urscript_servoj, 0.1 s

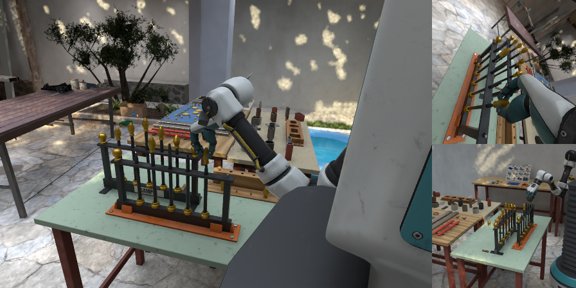R joints 13 7 120 -4 -95 -3, 458 -297 281, 0 -19 -98, 100 -4 1, 15, tips 15 30 124, 24 57 125, 5 63 125, -10 43 56, -22 42 51. Torso joints 444. Base. Camera 57 250 585, 51 -77 -38, -82 -57 4
servoj([0.2283, 0.1195, 2.0861, -0.0738, -1.6598, -0.0452])
rq_move(216)
set_thumb([0.015, 0.030, 0.124])
set_index([0.024, 0.057, 0.125])
set_middle([0.005, 0.063, 0.125])
set_ring([-0.010, 0.043, 0.056])
set_little([-0.022, 0.042, 0.051])
set_torso([0.444])
set_base([0.000, 0.000, 0.0000])

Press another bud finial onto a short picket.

servoj([0.2127, 0.1247, 2.0805, -0.0667, -1.6375, -0.0364])
rq_move(254)
set_thumb([0.018, 0.050, 0.117])
set_index([0.022, 0.047, 0.121])
set_middle([0.005, 0.052, 0.120])
set_ring([-0.011, 0.043, 0.055])
set_base([0.000, 0.000, 0.0002])
